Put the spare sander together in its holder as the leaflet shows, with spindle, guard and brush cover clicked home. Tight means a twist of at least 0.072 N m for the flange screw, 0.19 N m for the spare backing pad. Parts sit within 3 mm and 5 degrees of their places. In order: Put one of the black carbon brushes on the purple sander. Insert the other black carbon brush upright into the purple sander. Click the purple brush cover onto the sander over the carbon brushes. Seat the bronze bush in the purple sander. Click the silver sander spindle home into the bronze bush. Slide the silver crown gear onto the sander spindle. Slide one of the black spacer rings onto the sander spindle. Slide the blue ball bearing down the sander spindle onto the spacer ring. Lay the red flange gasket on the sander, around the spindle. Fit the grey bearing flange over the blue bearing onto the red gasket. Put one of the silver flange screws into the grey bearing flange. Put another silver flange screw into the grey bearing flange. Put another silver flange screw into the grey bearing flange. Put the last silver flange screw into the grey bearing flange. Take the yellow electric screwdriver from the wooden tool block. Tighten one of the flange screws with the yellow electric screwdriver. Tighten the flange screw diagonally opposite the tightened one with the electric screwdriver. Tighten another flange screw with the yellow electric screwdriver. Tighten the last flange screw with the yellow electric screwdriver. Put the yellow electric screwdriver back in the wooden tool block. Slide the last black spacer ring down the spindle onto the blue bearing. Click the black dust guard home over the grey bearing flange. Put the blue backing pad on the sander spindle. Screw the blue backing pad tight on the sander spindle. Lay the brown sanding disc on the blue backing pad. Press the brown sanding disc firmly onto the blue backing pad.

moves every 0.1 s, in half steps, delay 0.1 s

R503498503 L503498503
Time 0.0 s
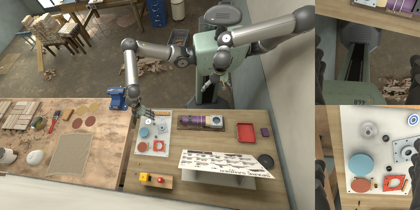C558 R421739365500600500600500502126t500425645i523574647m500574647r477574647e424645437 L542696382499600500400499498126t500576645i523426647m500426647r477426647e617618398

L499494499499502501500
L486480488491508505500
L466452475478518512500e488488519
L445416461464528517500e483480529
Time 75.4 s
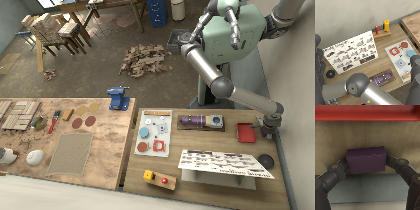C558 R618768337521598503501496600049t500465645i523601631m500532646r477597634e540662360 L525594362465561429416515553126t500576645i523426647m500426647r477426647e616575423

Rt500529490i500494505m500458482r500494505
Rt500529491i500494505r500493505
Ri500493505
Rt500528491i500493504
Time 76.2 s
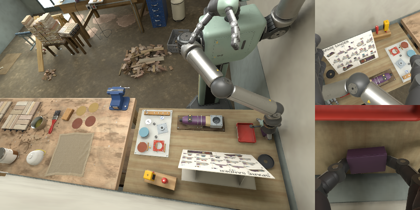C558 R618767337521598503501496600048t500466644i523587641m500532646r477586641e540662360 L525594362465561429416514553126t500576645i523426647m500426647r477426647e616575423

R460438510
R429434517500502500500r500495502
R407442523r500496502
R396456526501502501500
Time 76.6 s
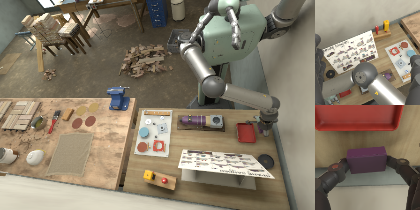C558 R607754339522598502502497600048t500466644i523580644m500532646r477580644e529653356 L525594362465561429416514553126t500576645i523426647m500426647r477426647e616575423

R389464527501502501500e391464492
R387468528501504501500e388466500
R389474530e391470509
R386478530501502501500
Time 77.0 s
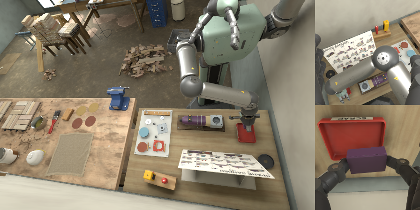C558 R583746344522598502505497600048t500466644i523580644m500532646r477578645e504645354 L525594362465561429416515553126t500576645i523426647m500426647r477426647e617575423

R384478528501502501500
R386480527501504501500
R387482528
R389484530501502501500e395488548
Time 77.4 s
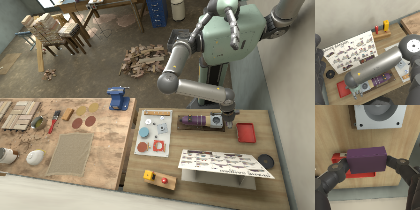C558 R561742349521598501507497600048t500466644i523580644m500532646r477578645e479641359 L525594362465561429416515553126t500576645i523426647m500426647r477426647e616575423

R389484530501504501500e396488558
R386484530e393494570
R389488530501502501500e401504576
R390488528e402508585
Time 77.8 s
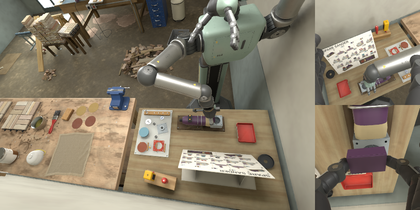C558 R536739355521598501509497600048t500466644i523580644m500532646r477578645e455639372 L524594362465561429416515553126t500576645i523426647m500426647r477426647e617575423

R399490526500502500500e417514587
R410492524
R428496520501502501500
R453500514e469528543
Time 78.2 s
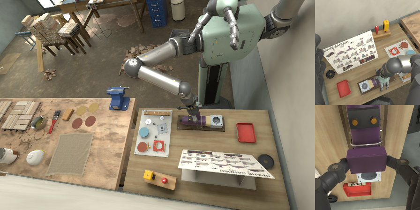C558 R510737361522598501510497599048t500466644i523580644m500532646r477578645e435642392 L524594362465561429416515553126t500576645i523426647m500426647r477426647e617575423

R479502506e485522519
R494500503e493512507
hold
hold
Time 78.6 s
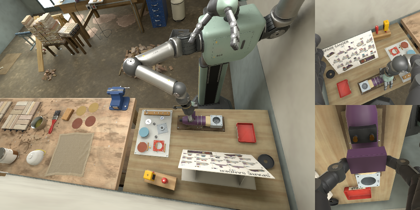C558 R506738362521598501511496599048t500466644i523580644m500532646r477578645e431646398 L525594362466561429416515553126t500576645i523426647m500426647r477426647e617575423

hold
hold
hold
R504498502
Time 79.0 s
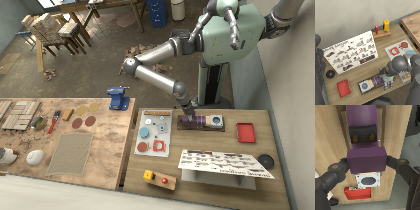C558 R506738362521598501511496599048t500466644i523580644m500532646r477578645e431646398 L524594362465561429416515553126t500576645i523426647m500426647r477426647e617575423

hold
hold
hold
hold
R486512502
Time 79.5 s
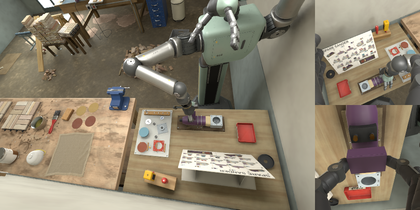C558 R506738362521598501511496599048t500466644i523580644m500532646r477578645e431646398 L525594362466561429416515553126t500576645i523426647m500426647r477426647e617575423

R470528503
R474532502
R487528501
R497516503500500500500
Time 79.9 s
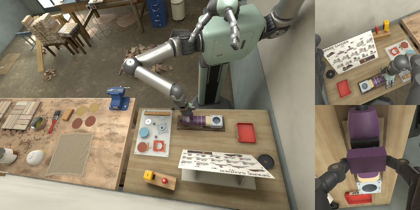C558 R502742362521598501511496599048t500466644i523580644m500532646r477578645e429649401 L524594362465561429416515553126t500576645i523426647m500426647r477426647e617575423

hold
hold
hold
R501502501
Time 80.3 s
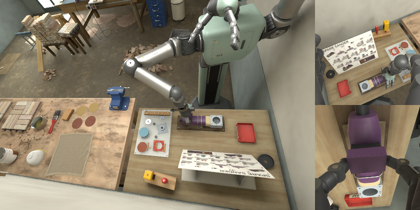C558 R501745362522598502511496599048t500466644i523580644m500532646r477578645e429650401 L525594362466561429416515553126t500576645i523426647m500426647r477426647e617575423

R501504501
R501504501
R503502503
hold
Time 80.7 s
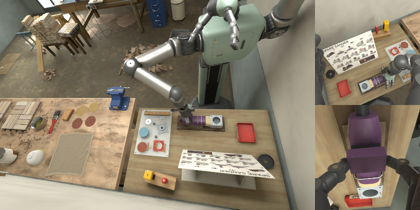C558 R501746362522598502511496599048t500466644i523580644m500532646r477578645e429651401 L524594362466561429416515553126t500576645i523426647m500426647r477426647e617575423

R503500503
hold
hold
R500498503
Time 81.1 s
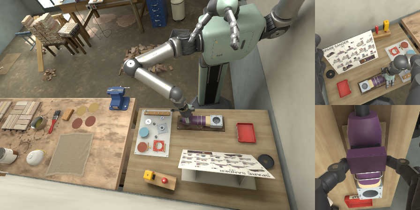C558 R501746362522598501511496599048t500466644i523580644m500532646r477578645e429651400 L525594362466561429416515553126t500576645i523426647m500426647r477426647e617575423

hold
R501498501
R503500500
hold
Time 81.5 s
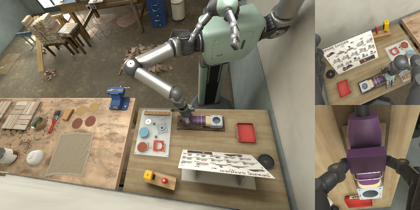C558 R501746362522598502511496599048t500466644i523580644m500532646r477578645e429651401 L525594362466561429416515553126t500576645i523426647m500426647r477426647e617575423

R504498502
R504498504
R503498506
R500500503
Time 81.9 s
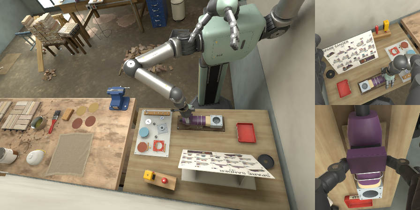C558 R501746362521598501511496599048t500466644i523580644m500532646r477578645e429651400 L524594362466561429416515553126t500576645i523426647m500426647r477426647e617575423

R500502503
hold
hold
hold
R501502501
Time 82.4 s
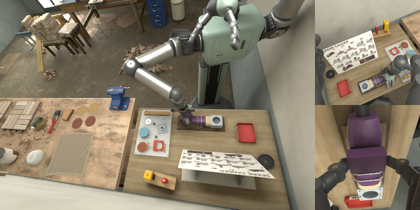C558 R501747362522598501511496599048t500466644i523580644m500532646r477578645e429651400 L524594362466561429416515553126t500576645i523426647m500426647r477426647e617575423

R501506501
R501508501
R501512504
R501516504
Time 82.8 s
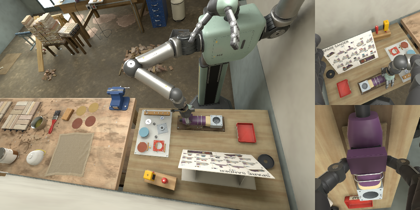C558 R501747362522598501511496599048t500466644i523580644m500532646r477578645e429651400 L525594362465561429416515553126t500576645i523426647m500426647r477426647e617575423

R501518504e500516497
hold
R501516504
hold
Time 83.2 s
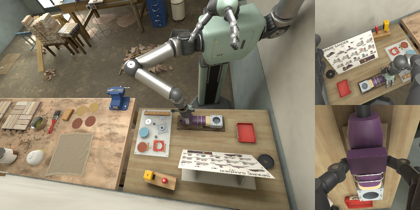C558 R501748362522598501511497599048t500467644i523580644m500532646r477578645e429653400 L525594362465561429416515553126t500576645i523426647m500426647r477426647e617575423

hold
R501510504
R500502506
R501498504
R501492504
hold
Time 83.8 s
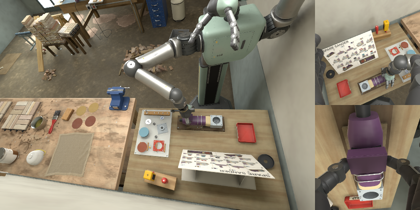C558 R501747362522598501511496599048t500467644i523580644m500532646r477578645e429653400 L525594362466561429416515553126t500576645i523426647m500426647r477426647e617575423

hold
hold
hold
hold
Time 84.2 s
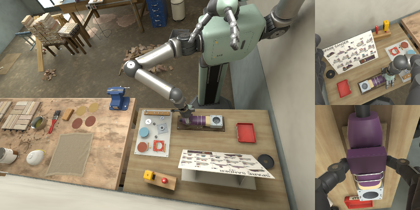C558 R501747362521598501511496599048t500466644i523580644m500532646r477578645e429653401 L524594362466561429416515553126t500576645i523426647m500426647r477426647e617575423

R503498503
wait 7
Rt500527492i500499500m500460484
Rt500513497m500480495
R500494503t500499500i500501500m500499500
R500492503i500501500m500501500
hold
